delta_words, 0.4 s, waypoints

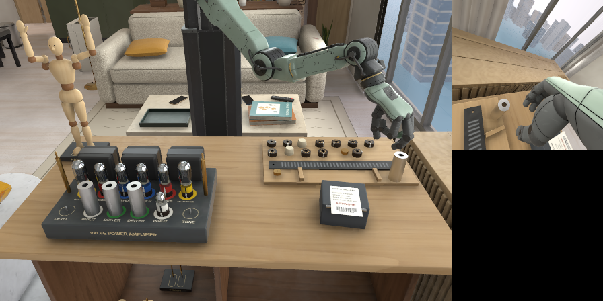R 448 534 883, -1 100 0, 60 1 -80, 45, tips 20 24 148, 30 88 150, 8 88 150, -13 48 80. Base. Camera 703, -2 53 85, 100 4 0

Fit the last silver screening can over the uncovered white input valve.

R right 59 down 38 away 13 ccw 3 tipright 1 close 1t500499500i500501500m500500500r500500499 B500500500
